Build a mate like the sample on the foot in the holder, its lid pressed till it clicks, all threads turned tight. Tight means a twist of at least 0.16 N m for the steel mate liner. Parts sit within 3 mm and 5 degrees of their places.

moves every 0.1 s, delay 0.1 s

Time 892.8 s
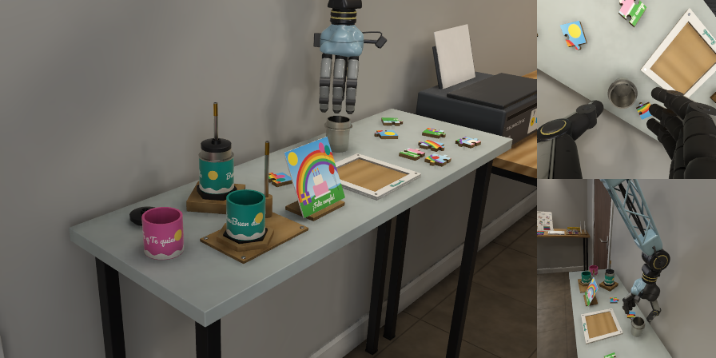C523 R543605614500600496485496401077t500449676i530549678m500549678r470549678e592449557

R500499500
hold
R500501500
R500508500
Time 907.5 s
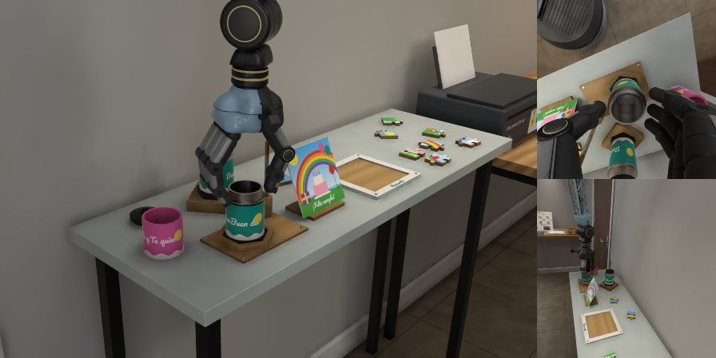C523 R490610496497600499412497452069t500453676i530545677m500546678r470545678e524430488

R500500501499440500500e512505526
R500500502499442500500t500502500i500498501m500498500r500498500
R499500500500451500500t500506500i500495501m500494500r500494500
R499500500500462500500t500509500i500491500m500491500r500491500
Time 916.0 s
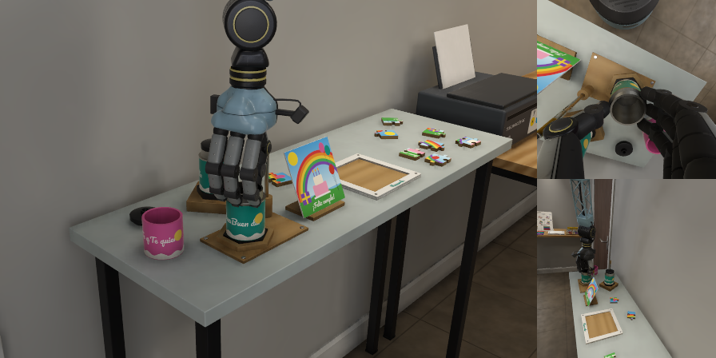C523 R490611496498600497453496412055t500462676i530531678m500540678r470531678e529432499

R500501499500564500500m500493499
R499502499501563500500
R499502500501563500500
R499502500501563500500
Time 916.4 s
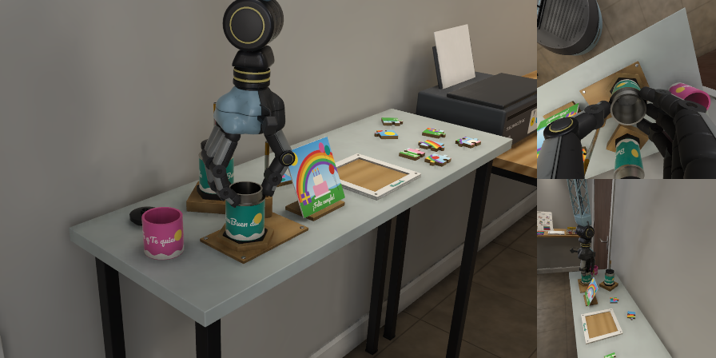C523 R490611496496600499402496480055t500462676i530530678m500540678r470530677e524430488

R499502500500564500500
R499502501500564500500
R498502501501564500500
R498502501501563500500e486506463
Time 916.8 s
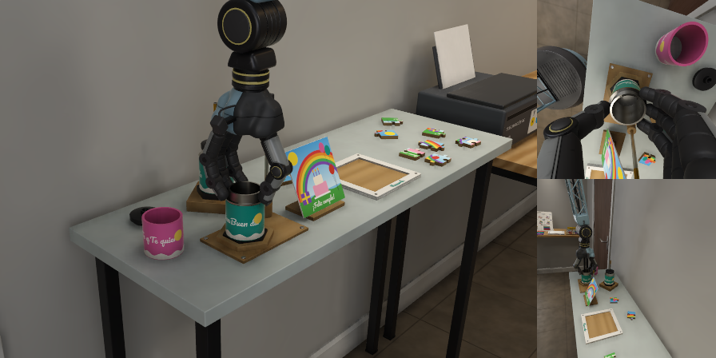C523 R490611495498600502422497563055t500462676i530530678m500540678r470530677e520430477

R499502501501563500500
R499502502501562500500
R499502502501560500500
R499502502501558500500
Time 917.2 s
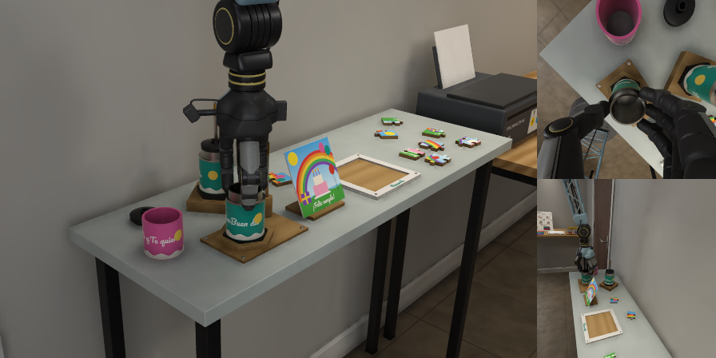C523 R490611495500600503498497600055t500462676i530530678m500540678r470530677e515433463

R499502502501556499500
R499502502501554499500
R500502502502552499500
R501502502502551500500
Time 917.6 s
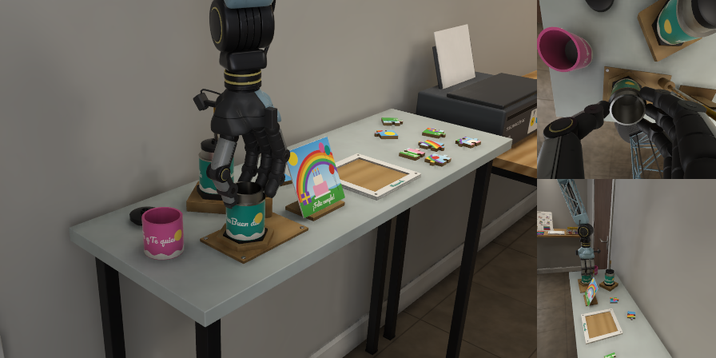C523 R490611495503600501569497572054t500462676i530530678m500540678r470530677e512438449

R500502503501550500500
R501502504501549499500
R501503504501544499500
R501503502501537499500
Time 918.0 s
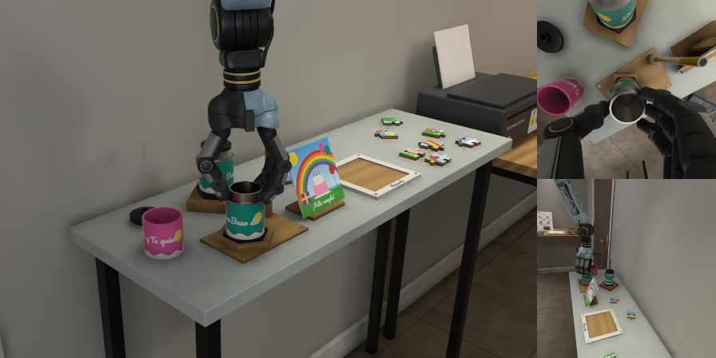C523 R490611495503600500599497513054t500462676i530530678m500539678r470530677e510442440

R502502502500530499500
R502503503500524499500e498510491
R502503503500520499500
R502502501501518499500
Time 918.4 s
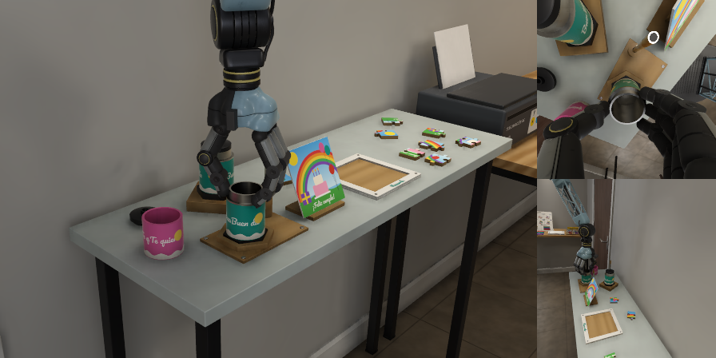C523 R490611495503600498596496471054t500462676i530530678m500539678r470530677e510445437

R502502501501516499500
R502502502500514499500
R502503502500510499500
R502503502500506499500
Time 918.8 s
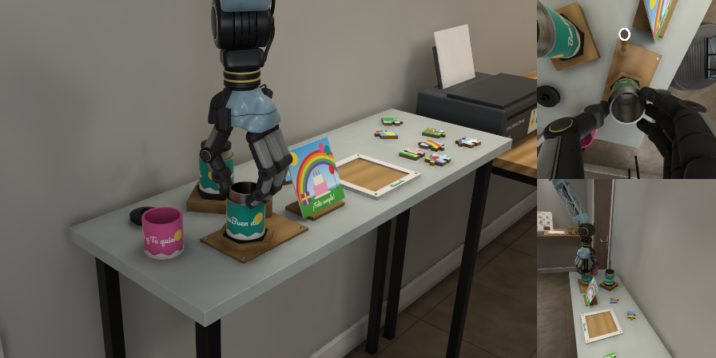C523 R490611495503600498588497452054t500462676i530530678m500539678r470530677e510446435

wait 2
Rt500504500m500497500
R502502502t500501500m500499500
Rt500499500i500501500m500501500r500501500
R502502501t500499500
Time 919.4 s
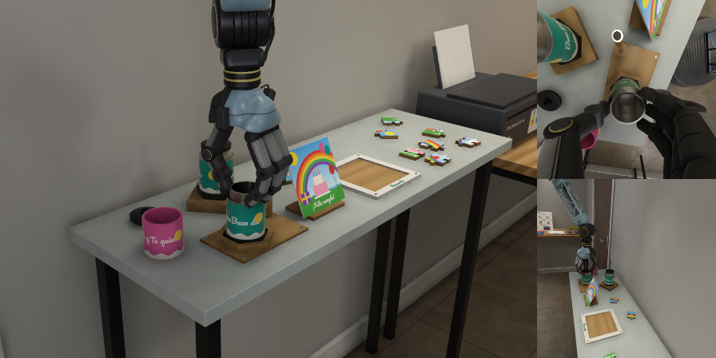C523 R490610495503600498586497448055t500462676i530530678m500540678r470530677e510446435

R502502501t500499500i500502500m500501500r500502500
Rt500499500i500502500m500502500r500502500
Rt500496500i500505500m500505500r500505500
R500500501t500498500i500504500m500502500
R500491500500501500500t500495500i500507500m500504500r500508500
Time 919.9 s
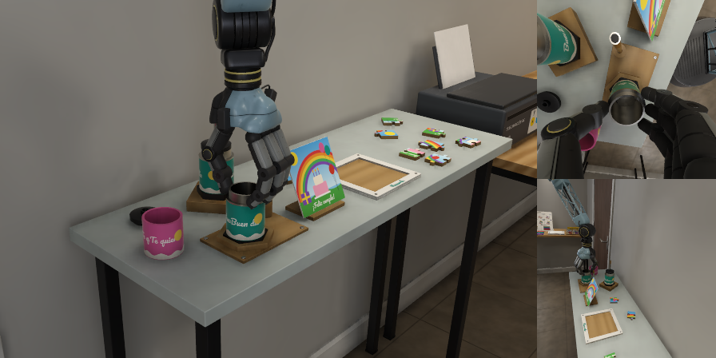C523 R490611496503600498585496448060t500459676i530533678m500542678r470533677e510446435

R500482500500500500500t500492500i500510500m500506500r500510501
R499479500500494500500t500494500i500509500m500505500
R499482501500485500500t500499500i500504500m500501500r500503500e504486496
R495484501500472500500t500499500i500504500m500502500r500504500e504486499
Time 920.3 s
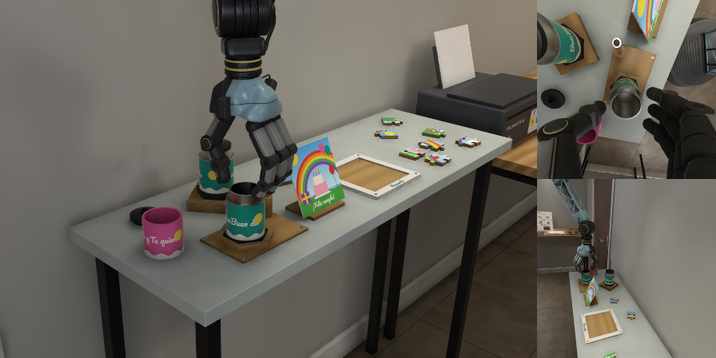C523 R490605496503600498587496450072t500452676i530542678m500548678r470543678e511442434

R490484500500461500500t500498500i500504500r500504500e504485502
R482488500500453500500m500501500e503489505
R474492501500449501500m500499500e502493508
R470496501500447501500
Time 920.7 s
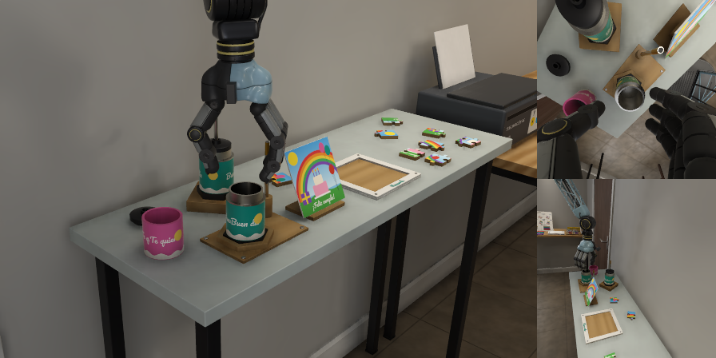C523 R486599496504600500600496498075t500451676i530547678m500549678r470547678e512436434

R468498501500447501500
R468499501500447500500
R469501503500447500500
R470503504499447501500
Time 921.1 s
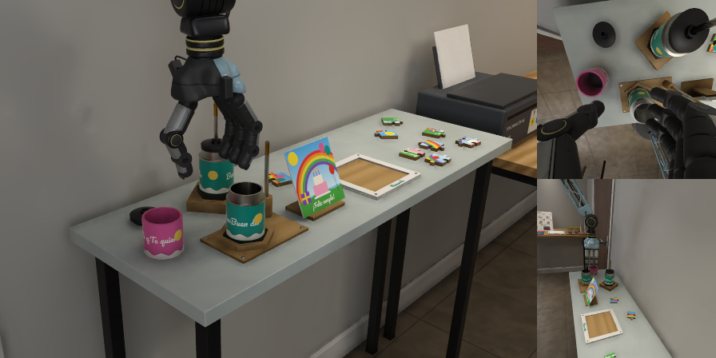C523 R473598496503600502574497568074t500451676i530547678m500548678r470547678e512436439

R473506507499447501500
R475509510499447501500
R477513512499447501500
R478516514499447501500
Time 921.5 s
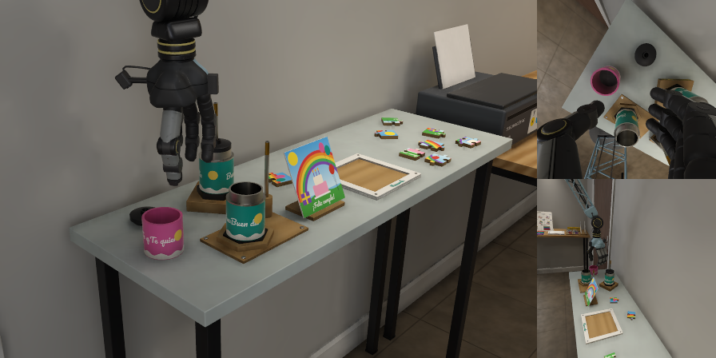C523 R463600498501600503516497599074t500450676i530547678m500548678r470547678e512438450

R480518516499447501500
R482520517499448501500
R482520518500448501500
R483521518500447501500
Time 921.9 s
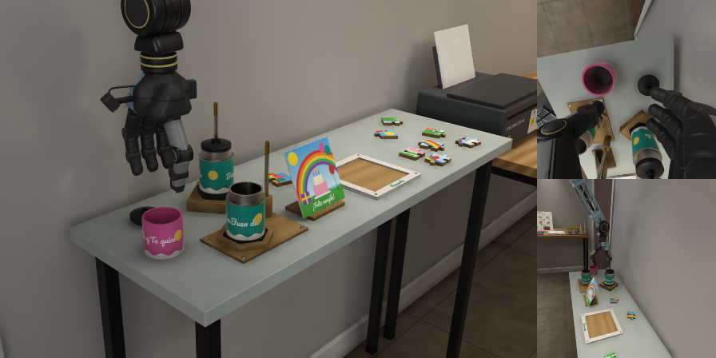C523 R453607504499600501436498577074t500450676i530547678m500548678r470547678e512446466

R482520518499447500500e504530532
R483519517499451500500e505530529
R485517515500456501500
R489513511500467501500
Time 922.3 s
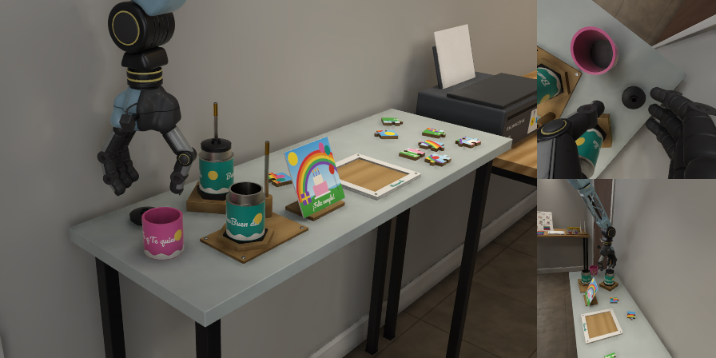C523 R445616511499600500401499514074t500450676i530547678m500548678r470547678e513458479

R493508507500477501500
R496504503500488500500
hold
R500501500
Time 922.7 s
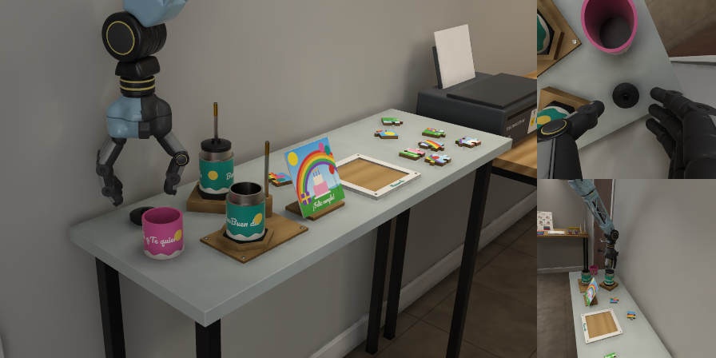C523 R442620515499600500403499478074t500450676i530547678m500548678r470547678e514465485

R500500500500501501500
hold
hold
R501508499
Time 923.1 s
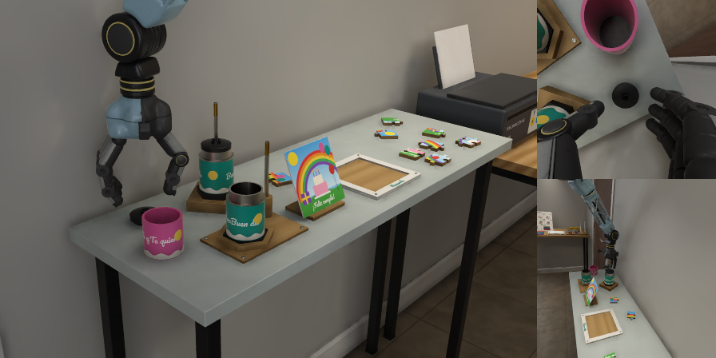C523 R442620515499600500403499478074t500450676i530547678m500548678r470547678e514465485

R501517499
R502524498
R500523499t500502500i500498500m500498500r500498500
R501519499i500499500m500499500r500499500
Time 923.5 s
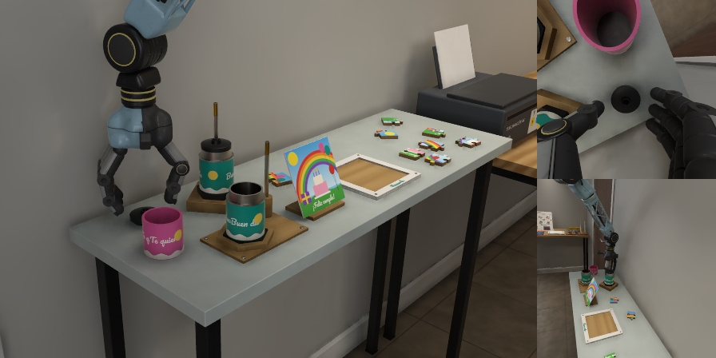C523 R442625515499600500402499478074t500450676i530547678m500548678r470547678e514470485

R500512500t500507500i500496500m500496500r500496500
Rt500501500i500499500m500499500r500499500
R500501500m500499500
hold
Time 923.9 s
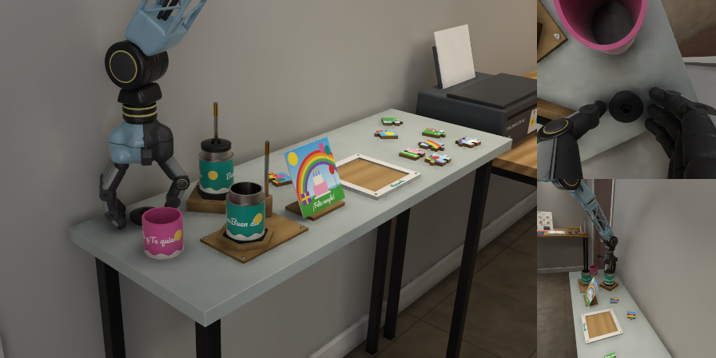C523 R442631514499600500402499478068t500454676i530545678m500546678r470545678e514475485

hold
Rt500502500i500498500m500498500r500498500
R500500500t500505500i500495500m500495500r500495500
Rt500509500i500491500m500491500r500491500
Rt500511500i500489500m500489500r500489500
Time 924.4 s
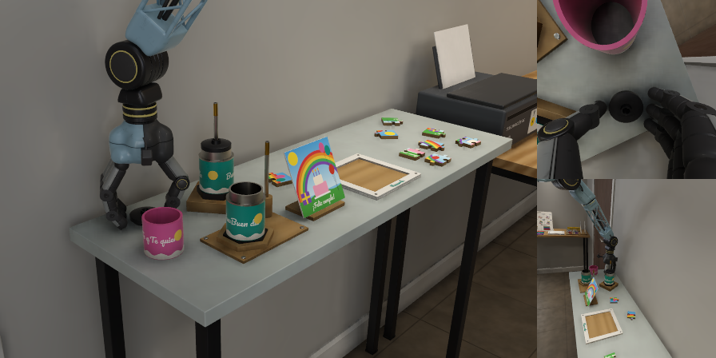C523 R442631514498600500402498478064t500455676i530542678m500543678r470542678e514475485

Rt500512500i500488500m500488500r500488500
Rt500499500i500488500m500500499r500488500
Rt500498500i500489500m500500499r500489500
Rt500503499i500500499m500496499r500500499
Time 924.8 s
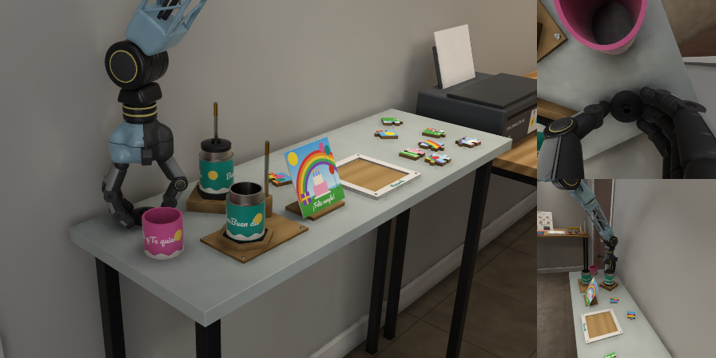C523 R442631514499600500402499478055t500460676i530528678m500539679r470528678e514475485

Rt500509498i500501499m500494499r500501499
Rt500513498i500500499m500492499r500500499
R500498500t500514497i500497499m500491499r500497499
R501487500m500489498
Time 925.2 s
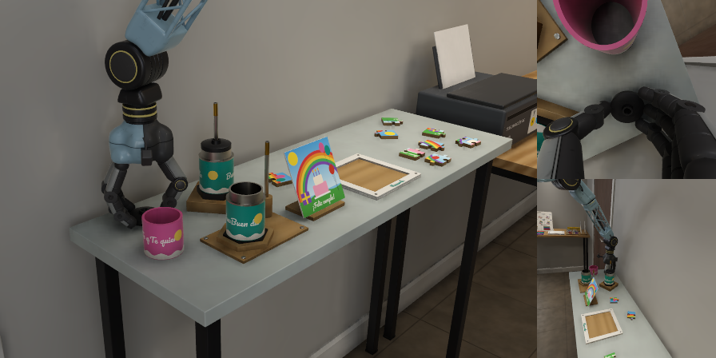C523 R442631514499600500402499478053t500463676i530527677m500539678r470527677e514475485

R504475499i500497499m500487497r500497499
R515466495m500486497
R528465491
R541465487
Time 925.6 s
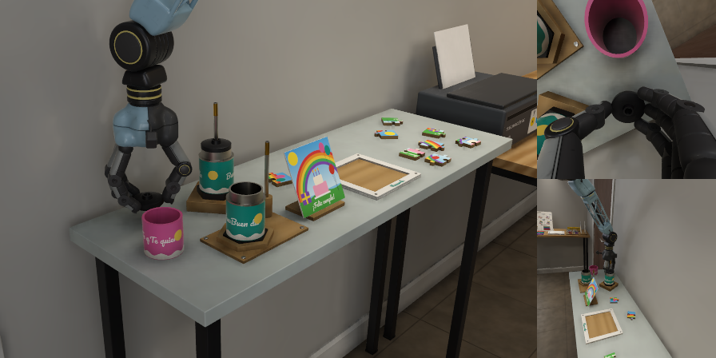C523 R446621513498600500403498478052t500464675i530526677m500540679r470525677e514465485

R549465484
R555465482
R556464482
R556470483
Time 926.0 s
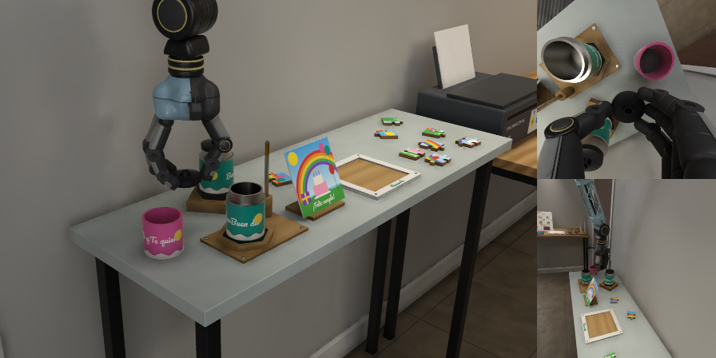C523 R463609508497600500403497478052t500464675i530526677m500540679r470525677e519440485

R553478483
R544488486
R531494490
R517498495
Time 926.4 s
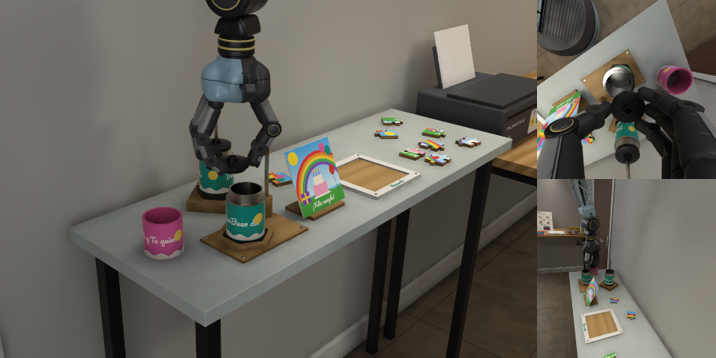C523 R484599502497600500403497478052t500464675i530526677m500540679r470525677e526423485

hold
hold
hold
R501505495503500504500
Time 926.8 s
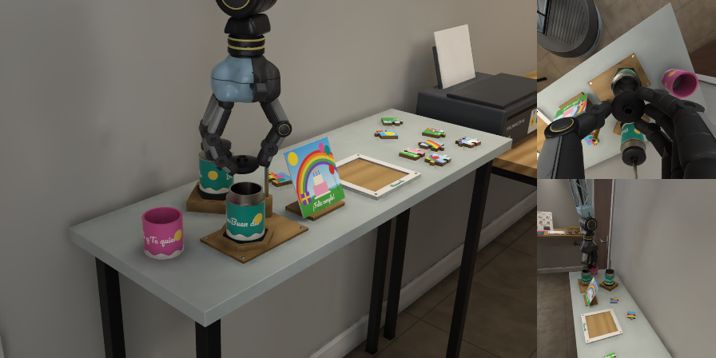C523 R489599500498600500403498478052t500464675i530526677m500540679r470525677e527421485

R502510490507500508500
R505513487510500510500
R506512488510500509500
R506511493507500506500
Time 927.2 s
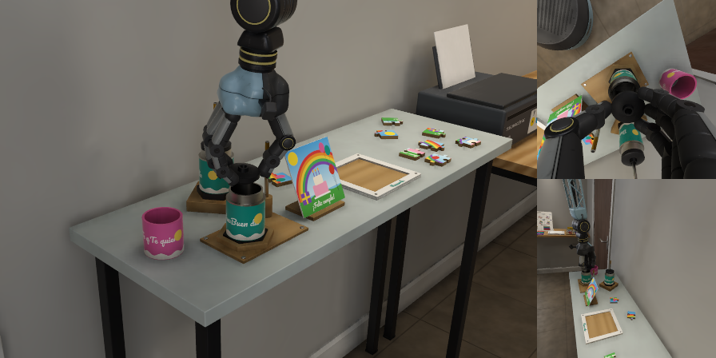C523 R490602497488599509403490477052t500464675i530526677m500540679r470525677e524422478

R504509497
R503505498
R503502495499500498500
R501502497494500494500
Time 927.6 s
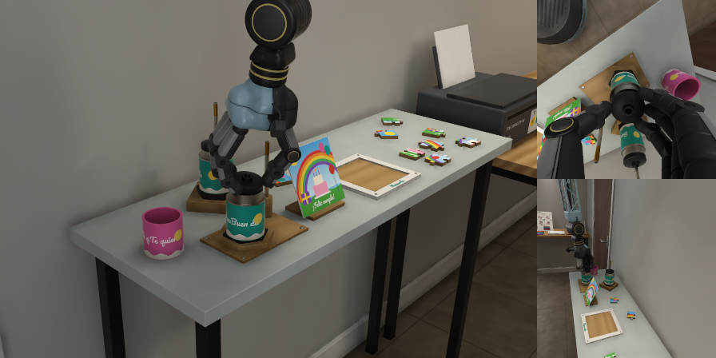C523 R491606495484598513403487477052t500464675i530526677m500540679r470525677e521424472

R498503501489500491500
R497504506489500492500
R497504506492500495500
hold
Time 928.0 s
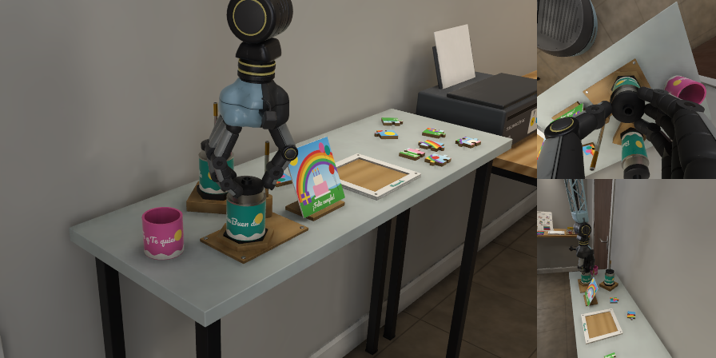C523 R491607496494600503403495478052t500464675i530526677m500540679r470525677e524426482

R500501500499500499500
hold
hold
R500500500t500508499m500489499
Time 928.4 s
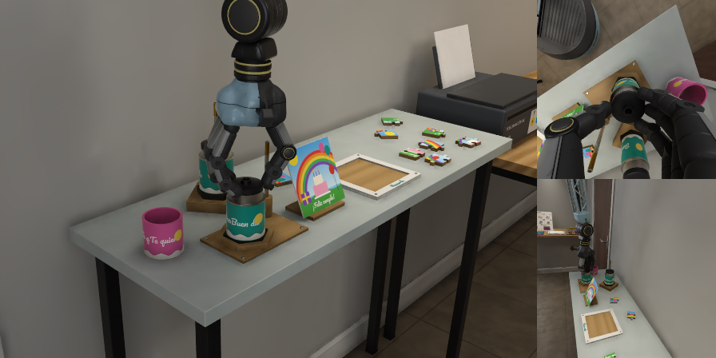C523 R491607496496600499403496478052t500465675i530526677m500540678r470525677e524427485

Rt500503500i500499500m500496500r500499500
R500500500t500499500i500501500m500501500r500501500
hold
Rt500499500i500501500m500501500r500501500
Ri500502500r500502500
Rt500497500i500504500m500503500r500504500
R500499500t500492499i500511500m500507499r500511500
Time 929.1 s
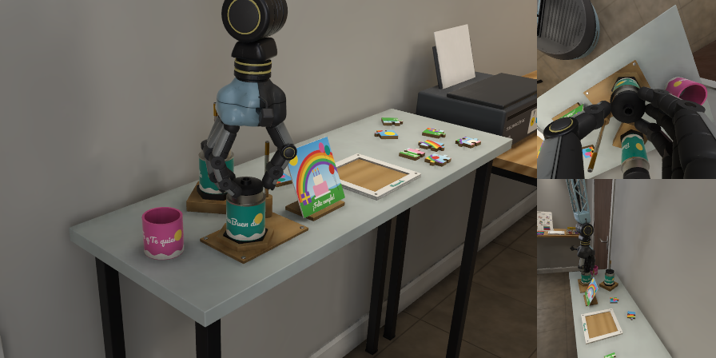C523 R491607496496600499403496478056t500463676i530527677m500542679r470527677e524427485

R499495500t500490500i500516501m500508499r500515501
R497490499500500499500t500502500i500500501m500496499r500499501
R497489499t500509501i500490501m500490500r500491501
R498492499500500499500t500512500i500488500m500488500
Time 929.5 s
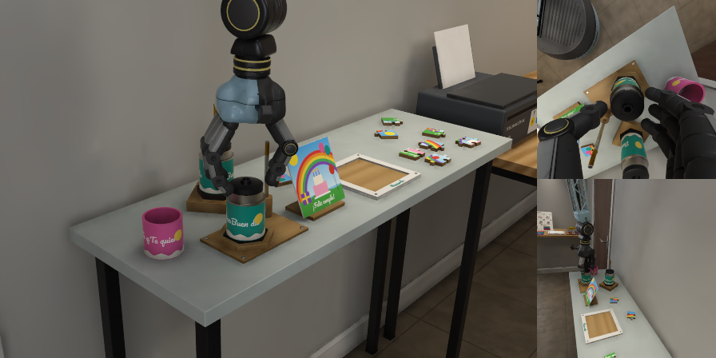C523 R490605496497600499403497478068t500456675i530539678m500547678r470538678e525425484

R499496500t500511500i500490500m500489500r500490500
Rt500511500i500495500m500489500r500495500
Rt500505500i500496500m500489500r500496500
Rt500505500m500490500
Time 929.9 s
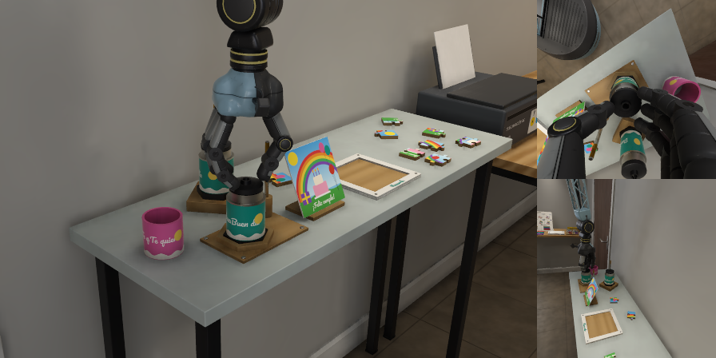C523 R490603496497600499402497478044t500468676i530526678m500535678r470525678e525424483

Rt500504500m500495500
Rt500501500m500500499
R500503500t500505498i500497499m500499499r500497499
R500506500t500509497i500495499m500496499r500494499
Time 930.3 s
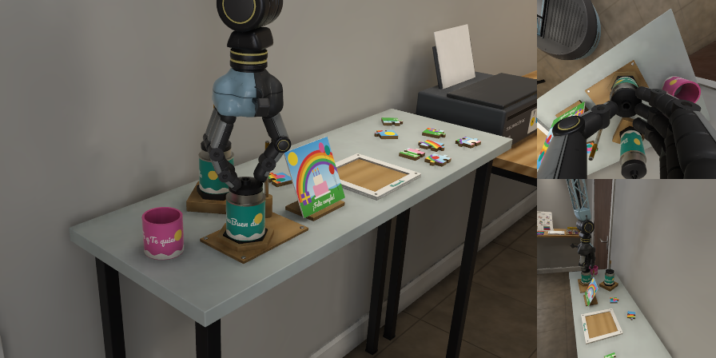C523 R490603496498600499402497478028t500473676i530523678m500525678r470523678e525424483

R500509500t500513496i500493498m500494499r500493498
R500511500t500514495i500494498m500493499r500494498
R500514500t500513496
R499516500t500511496i500498499m500494499r500499499
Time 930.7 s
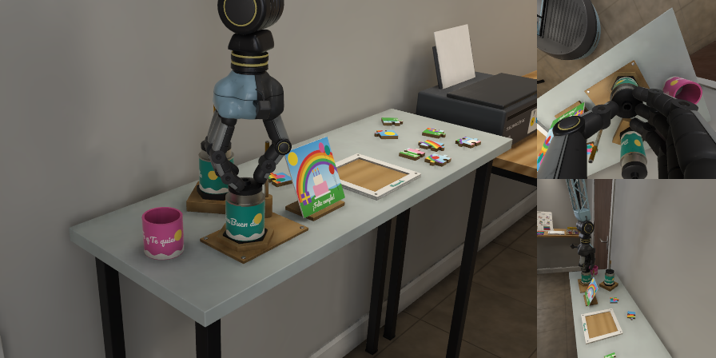C523 R490604496497600500403497478027t500475675i530518677m500525677r470516676e525425484

hold
R499516500t500512496
Rt500516495i500495499m500492499r500498500
Rt500519493i500494498m500490499r500496499
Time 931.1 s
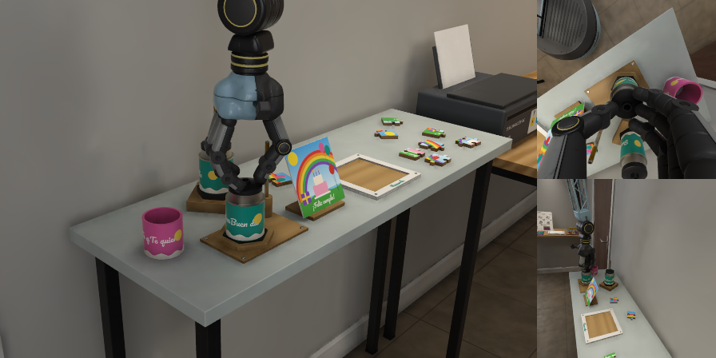C523 R490604496497600499403497478027t500475674i530518676m500525676r470515676e525425484

R499513500t500520493i500493498
R499504500t500515496i500496499m500492500r500499500
R499492500500502500500t500505500i500502501m500498502r500506502
R500478503500510501500t500498501i500505501m500505502r500509502
R504467508500519501500m500504502r500507502
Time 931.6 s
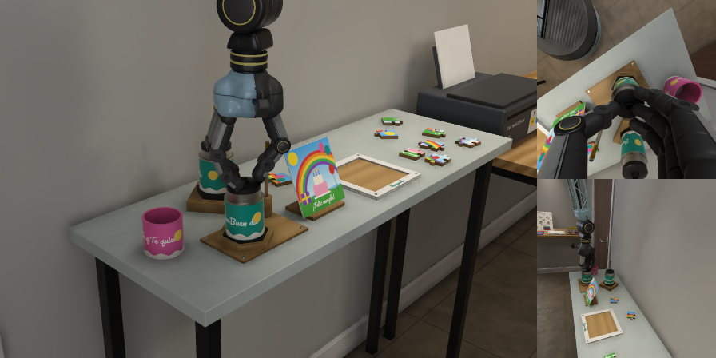C523 R490604496498600499402498479020t500477675i530520677m500520676r470517677e525424483

R511470519500527502500i500503501m500502501r500504501
R514479530500531502500t500498501
R517486539500533502500
R518487541500533502500
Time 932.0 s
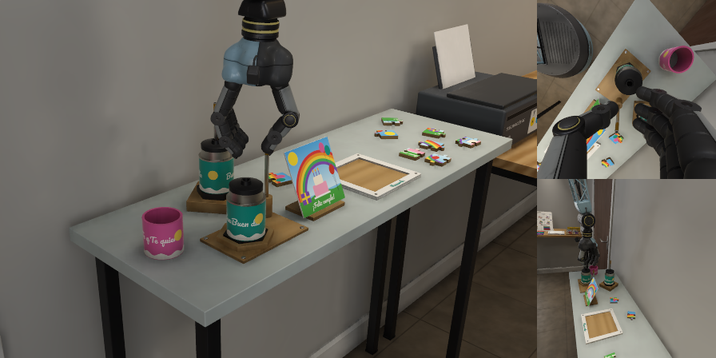C523 R493592503495600501401495513026t500474675i530524678m500524678r470523678e531414484

R517490534501527502500
R512493524501519501500
R505497512500510500500
hold
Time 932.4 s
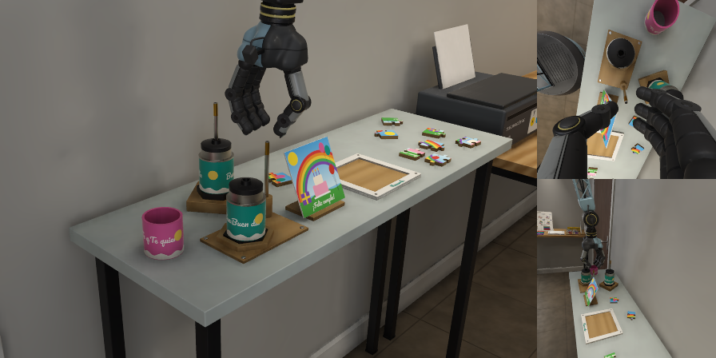C523 R499588517493600503414493551027t500474676i530524678m500524678r470523678e536411490

hold
hold
R500510500501500500500
R500520500
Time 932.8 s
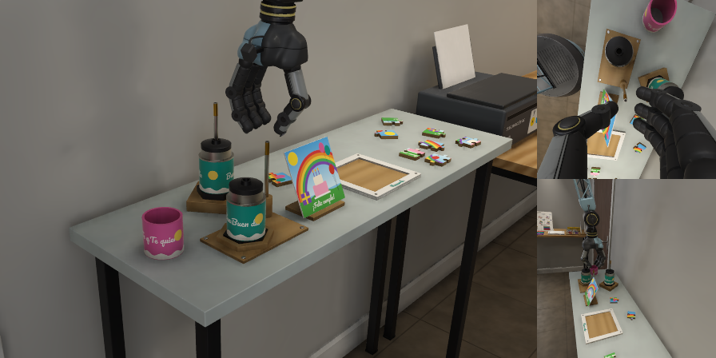C523 R499588518494600503415493552027t500474676i530524678m500524678r470523678e536410490

R500528500
R500529500
R501530499
R500528499t500502500i500498500m500498500r500498500
